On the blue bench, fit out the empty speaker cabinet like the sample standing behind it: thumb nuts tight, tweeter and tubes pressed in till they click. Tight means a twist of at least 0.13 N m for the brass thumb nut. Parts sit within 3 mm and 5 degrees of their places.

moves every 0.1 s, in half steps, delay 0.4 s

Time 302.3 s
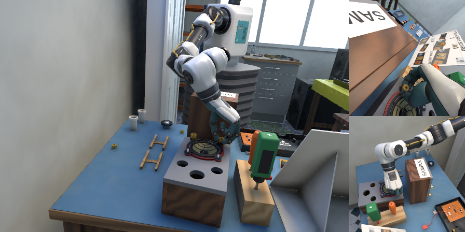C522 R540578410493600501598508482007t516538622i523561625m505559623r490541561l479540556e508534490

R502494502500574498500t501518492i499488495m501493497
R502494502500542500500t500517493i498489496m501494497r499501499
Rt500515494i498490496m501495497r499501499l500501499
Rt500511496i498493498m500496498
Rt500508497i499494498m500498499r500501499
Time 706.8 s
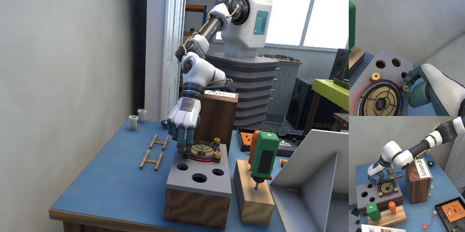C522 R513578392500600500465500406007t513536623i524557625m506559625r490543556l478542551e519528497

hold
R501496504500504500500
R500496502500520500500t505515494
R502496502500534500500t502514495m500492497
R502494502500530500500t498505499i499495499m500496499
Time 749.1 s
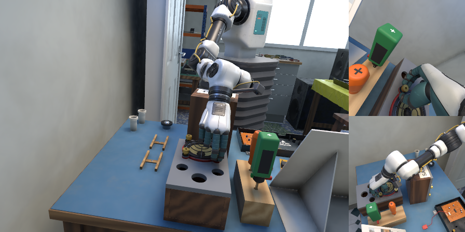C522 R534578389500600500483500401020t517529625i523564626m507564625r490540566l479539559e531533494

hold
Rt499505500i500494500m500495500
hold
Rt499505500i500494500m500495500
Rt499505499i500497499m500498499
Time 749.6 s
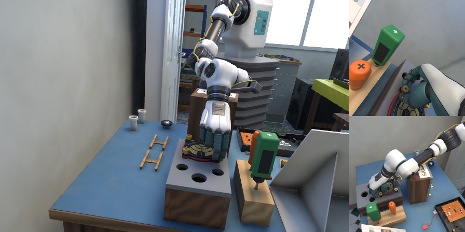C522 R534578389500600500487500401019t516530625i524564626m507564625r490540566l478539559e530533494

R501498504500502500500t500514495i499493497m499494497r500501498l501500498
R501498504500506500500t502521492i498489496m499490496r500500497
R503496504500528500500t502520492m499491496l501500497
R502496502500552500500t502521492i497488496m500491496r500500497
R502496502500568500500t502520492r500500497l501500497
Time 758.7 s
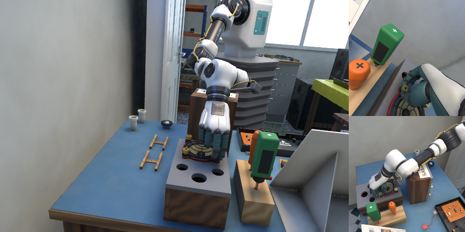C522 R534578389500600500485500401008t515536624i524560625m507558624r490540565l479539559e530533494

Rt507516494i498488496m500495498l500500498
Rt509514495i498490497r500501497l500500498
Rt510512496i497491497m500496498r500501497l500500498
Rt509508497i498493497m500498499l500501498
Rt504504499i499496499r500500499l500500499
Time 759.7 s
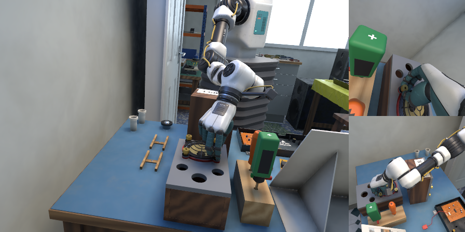C522 R534579389500600500442500418003t511538623i525558626m506554623r490541558l479540552e542534490

Rt505493501i499503500m501508501r500500504
Rt503497501m501504501r500501503l500500502
Rm500500501r500500502
Rm500499500r500500502l500500502
Rr500500502l500500502
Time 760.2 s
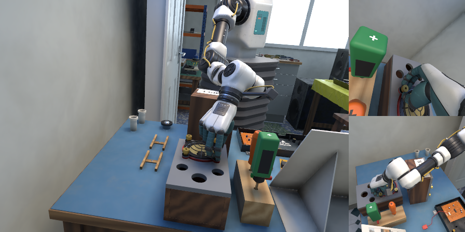C522 R534578389500600500443500418015t512532623i525563625m506562624r490540561l479540555e542534490

hold
Rl500500502
R501496504500496500500
R501496504500474500500
R501496504500448500500l501499501
R496496503500432500500
R497494505500430500500
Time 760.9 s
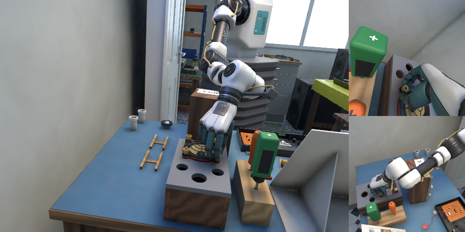C522 R534578389500600500443500418020t515529624i524564626m506564625r490540566l478540558e542534490

R498494502498452500500
hold
Rt498500500
R501498504
hold
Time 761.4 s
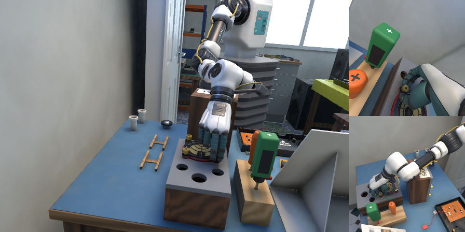C522 R534579389500600501478501403020t516529624i524564626m506564625r490540566l479539560e533533493

Rt499504500i500494500m500495500
hold
Ri500494500
R501498504500502500500i499498499
Rt500508498i498494498m500496499r500500499l500500499
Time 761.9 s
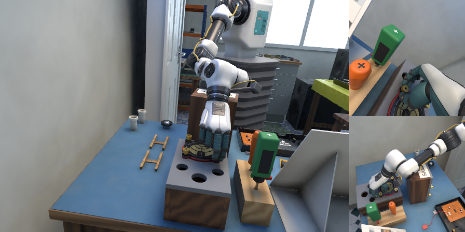C522 R534578389500600500487500401019t516530624i524564626m506564625r490540566l479539560e530533494

Rt499503500i499498499m500497500r500499500
R501498504500516500500t500506498i499495499m500497499r500500499
R501496504500540500500t501514495i499491497m499494497r500500497l501500498
R503496504500562500500t502517493i498490497m499493496l501500497
R502496502500570500500t502510496i499493497m500495497r500500497
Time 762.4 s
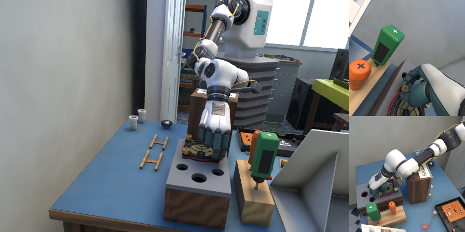C522 R534578389500600500486500401010t516534624i524559625m506560625r490540566l479539560e530533494

R502494502500558500500t503511496i498492498m500494498r500500497l501500497
R502494502500532500500m500495498r500500497
Rt506515495i498491497m500493497l500501498
Rt507517494i497490496r500500497l500500498
Rt508517494l500500498
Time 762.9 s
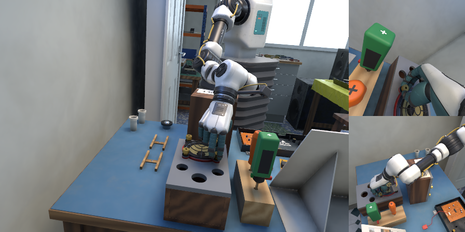C522 R534579389500600500454500411005t513538623i524558625m506557624r490540563l479539557e538535492

Rt508515495i497491496m499494497r500501497l500501498
Rt508514496
Rt508513496i498490497m499495498l500501499
R502494502t509514496r499501499l500501499
Rt509515495
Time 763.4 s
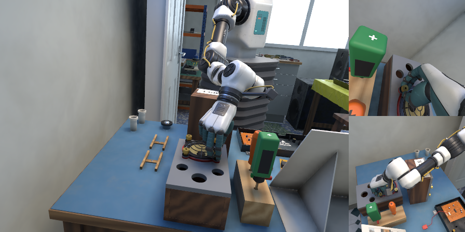C522 R534579389500600500442500418006t511537623i525558626m507558624r490540559l479539553e542534490

hold
Rt509512496m500496498r500502499l500501499
Rt509511497i497492497m500497499
R504494501500506500500t509509497
R504494501500534500500i497493497m501498499
R504496501500560500500t509509498
R505494503500552502500t510511497
R503494504500526502500t506516495i498492497m500493497
Rt505519493i498490496m499489495
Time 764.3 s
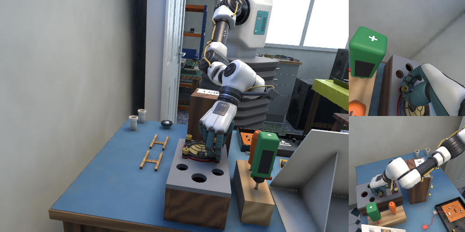C522 R534578389500600500441500420008t511535624i524558626m505558625r490543556l478542551e543534490

hold
hold
hold
Rt505518493
R497494505500502500500
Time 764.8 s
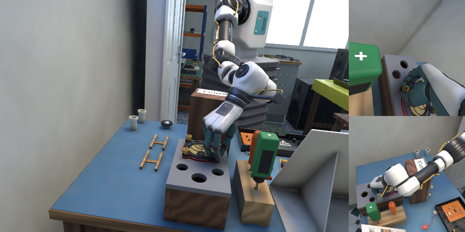C522 R535578388500600500421500438008t515536624i524558625m506560625r490543556l478542551e551531486

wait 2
Rt503514495i498493498m500492497
R497494505500500500500t501505499i499498499m500497499
Rt500499500i500501500m500501500
R497494505500498500500t500497500i500503500m500503500
Rt500497500i500504500m500504500
R499496506500490500500
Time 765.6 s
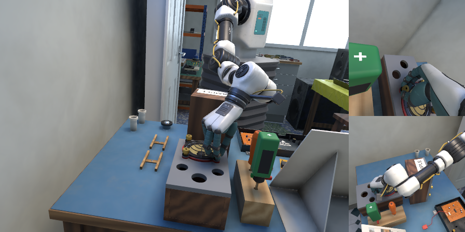C522 R535578388500600500421500439007t515536624i524557625m506560625r490543556l478542551e551531485

R501498506500456500500m500501500
R501498504500416500500
R497496505498392500500
R499492504498392500500i500501500r500499501l500499501
R501492504498424498500t500499500i500502500r500499502
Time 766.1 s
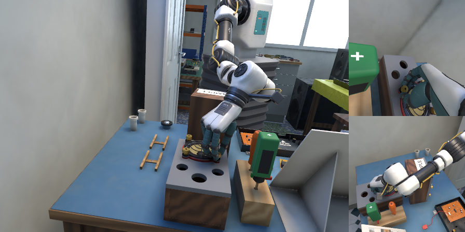C522 R534578388500600500422501437016t515532624i524562625m506563625r490543556l478542551e550532486

R502494502500464498500r500498505l501499504
Rl501499504
Rt499499500r500499504l501499504
R501498504m501501500r500499504l501499504
Rt500499500r500500504
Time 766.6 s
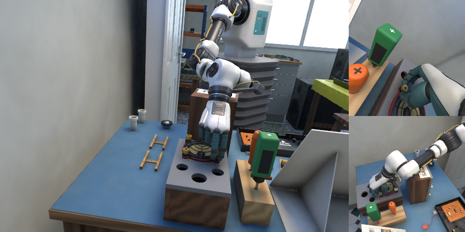C522 R534578389500600500483500401017t516532624i524563626m506563625r490542557l477541551e531533494

Rr500500503l501499503
Rt500504500i500495500m500495500r500500503
hold
R500498502500502500500i500494500m500495500l500500501
Rt499500500i499498500m500499500
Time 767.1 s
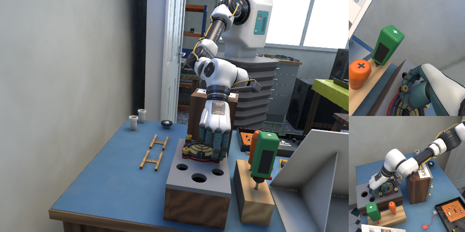C522 R534578389500600500487500401018t515531624i524564625m506564625r490540564l478539557e530532494

Rt500508498i499495499m500495498r500500498l500501499
R503496504498502500500t501517494i498491497m499491496r500500497l501500497
R503496504498522500500t502522492i498489496m499489495
R503496504500556500500t503520492r500500497l501501497
R502496502500566500500r500500497l501500497
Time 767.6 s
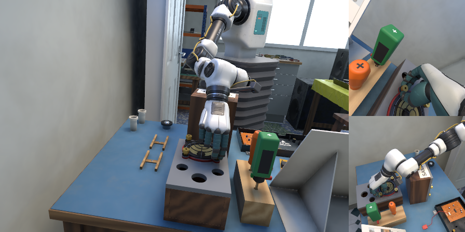C522 R534578389500600500487500401010t515534624i524559626m506559626r490540566l479539560e530532494

R502496502500544502500t504518493
Rt506516495i498491497m500490496r500500497l500500498
Rt508515495i498492497m500491496l500500498
Rt508514495m500492496r499500497
Rt508512496i497493497m500493497l500501498
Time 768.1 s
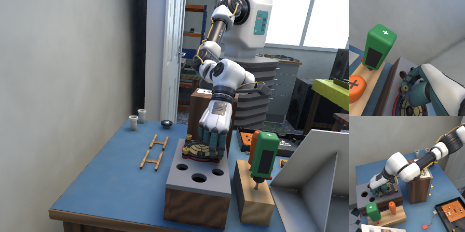C522 R534578389501600500460500408006t512537623i524557625m506559625r491540562l479540556e536534493

R501496504t508511497r500501498
Rm500494498
R503498504t508515495i498490497m500493497r500501499l500501499
Rt508516495m500493497r499501499
hold
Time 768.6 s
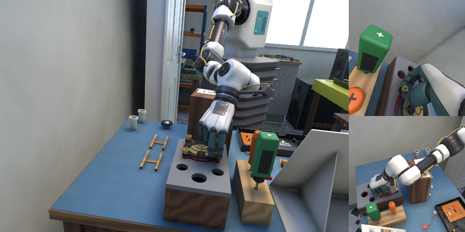C522 R534578389500600500454500411008t512536624i525558626m506558625r490540558l479540553e538534492

Rt508515495i497490496r500501499
Rt508513496r500502499
R503498504500504500500t508511497i497491497m500495498
R503498504500518500500
R505498503500532500500t508513496i498490497
R504498501500528500500
hold
Rt508511497i498492497
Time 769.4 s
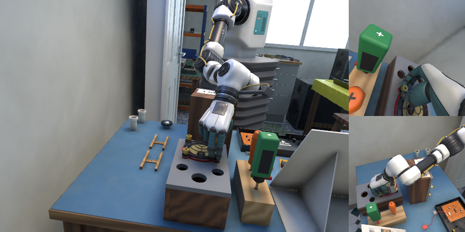C522 R534578389500600500454500411008t513536624i524559626m506558625r490543556l478541551e538535492

Rm499495498
Rt508510497
R503498504500510500500t507510497m499496498
R503498504500526500500m500496498
R503498504500532500500t504512496i498492497m500495498
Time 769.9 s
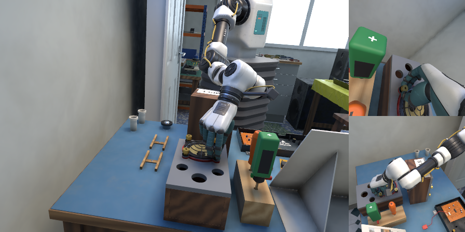C522 R534578389500600500441500419009t513535624i524559626m506558625r490543556l478541551e543534490

R503496504500522500500t504515495i498490497m500493497
Rt504517494i498490496m500492496
Rm500491496
Rt504516494
R501496504500502500500
R501496504500518500500t504517494
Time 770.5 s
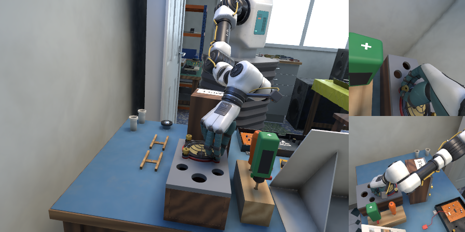C522 R535578389500600500429500429008t516536624i524558625m506559625r490543556l478541551e547533488

R501496504500532500500i497489496m500490496
R501496504500528500500t504518493
hold
Rt506517494i497491497m499490496
hold
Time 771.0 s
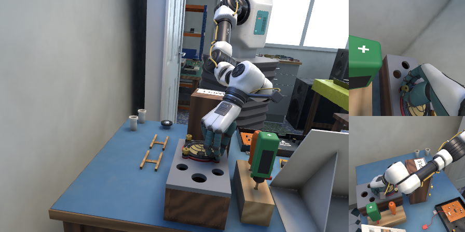C522 R535578389500600500425500434007t516536624i524558625m506559625r490543556l478541551e549533487

Rt506515495i498491497
Rt503508498i499495499m500495498
Rt500500499i501500500m501500500
Rt500498500i500502500m501502500
Rt500496500i500504500m500504500
R499498504500498500500t500496500i499504499
Rm500503500
R498494502500476500500i500502500
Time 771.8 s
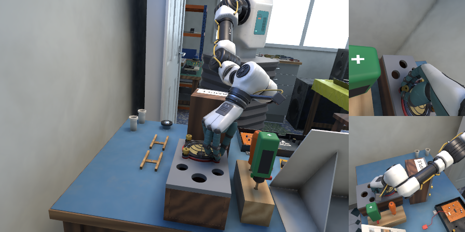C522 R535578388500600500419500441009t514535624i524558626m506560626r490543556l478541551e552531485

R498494502500436500500t501499500i500501500m500501500r500498504l501499504
R497496505500400500500r500499505l501498505
R497496507498386500500r500499504l500499504
R499492504498400498500r500499506
R502492502498438498500l500500504
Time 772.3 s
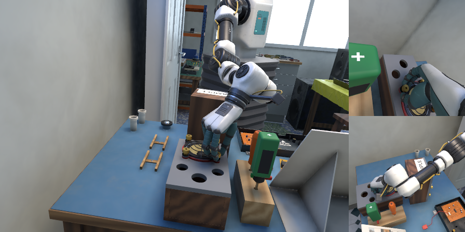C522 R535579389500600500422500438018t514531624i524563625m507564626r490543556l478541551e551532486

R502494502r500499504
R502496502500494500500t498499501l501499503
hold
hold
hold
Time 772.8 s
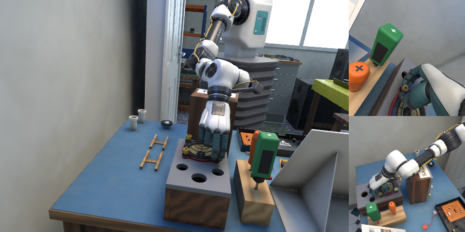C522 R534578389500600500485500401019t517530624i524564625m507564626r490541564l478540556e531533494

hold
R499498504500524500500
R499498504500544500500t499499500
R503498504500540500500
hold
Rr500500501
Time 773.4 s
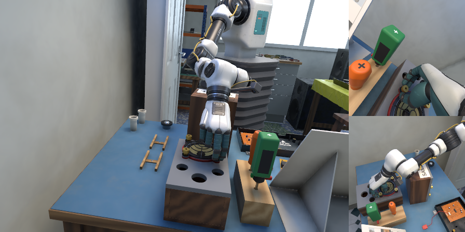C522 R534578389500600500487500401019t516530625i524564625m507564626r490540565l479539559e530532494

hold
hold
Rt500506500i500496501m500494500
R502496502
R502496502500502500500t500506499i500495500m500494499
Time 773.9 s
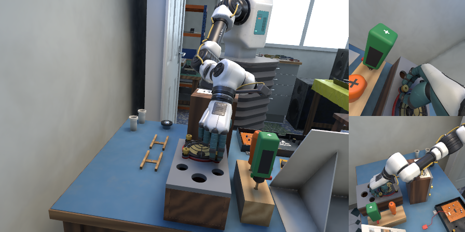C522 R534578389500600500466500406020t515529625i524564625m507564626r490540565l479539559e535534493

Rt500503499i499498499m500499499
Rt501511496i499495498m499496497r500500498l500501499
R501496504500508500500t502518493i498492497m499492496r500500497l501500497
R502496502498538500500t503522491i498490496m499490495
R502494502498566500500i498489496r500500497l501500497
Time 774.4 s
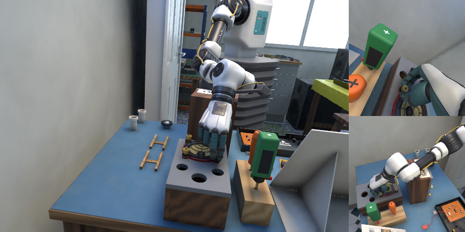C522 R534578389500600500466500406012t515533625i524561626m507560626r490540566l479539559e535534493

R504494501498558500500i498489496m500492497r500500497l500500497
hold
Rr500500497l500500498
Rt506520493m500491496l500501498
Rr500501497
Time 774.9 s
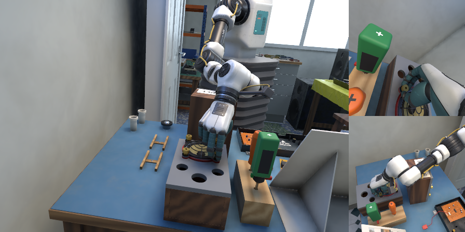C522 R534579389501600500447500415008t513536623i524560625m506558624r490540563l479539557e541535491

R500494500500510500500
R500494500500526500500t507521492l500501498
R502494500500532500500r499501498
hold
R500494502500508502500
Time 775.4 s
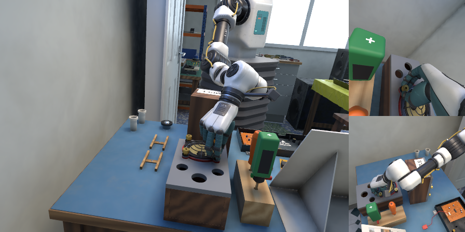C522 R535579389500600500437500423008t513536624i524559625m506558625r490540559l479540553e544534490

Ri498492497r500502499l500501500
hold
R500494502500504500500
R500494502500518500500
R500494502500532500500t508521492
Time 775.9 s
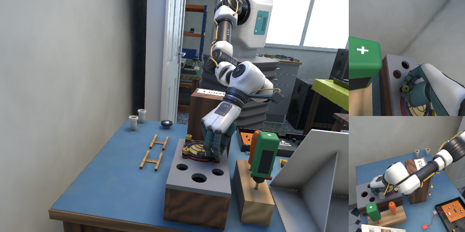C522 R535579388500600500426500433007t513536624i524558625m506559625r490542556l478541551e549532487

R500494502500528500500
hold
Rt510521492
hold
hold
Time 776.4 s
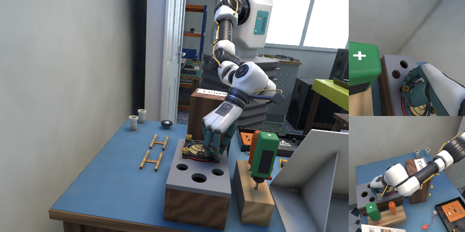C522 R535579388500600500419500441007t512536624i524558625m506559625r490543556l478542551e553531485

R499496504498516500500
R499496504498530500500
R501494504500528500500
Rt511521492m499489495
hold
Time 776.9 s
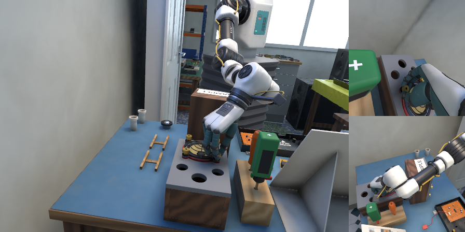C522 R535579388500600501416500446007t512536624i524557624m506559625r490543556l478542551e554529483

hold
Rt506511497i499497499m500494498
R499496504500500500500t499500500i500499500m501500500
Rt500498500i500502500m500502500
R499496504500498500500t500496500i500504500m500504500
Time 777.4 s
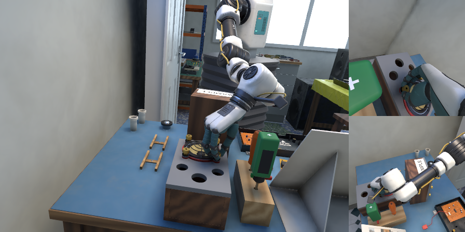C522 R535579388500600500409500458007t512536624i524557624m506560625r490543556l478542551e558525480

Ri500504500
R499496504498494500500t501498500m500502500
R501494504498470500500t501498500
R501494506500440500500t502499500i500501500r500499502l500500503
R499496506500418500500t502499500i499502500r500498506l501498505
